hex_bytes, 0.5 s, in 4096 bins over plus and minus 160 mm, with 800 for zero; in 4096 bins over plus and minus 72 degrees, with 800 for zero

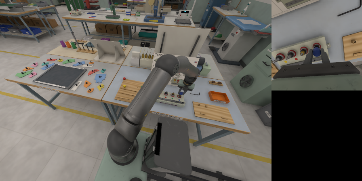R 401 641 510, 0 100 0, 90 0 -43, 27. Base. Camera 735, 0 77 64, 100 0 0

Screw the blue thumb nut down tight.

7FA7F68017FC803E97D09800800800
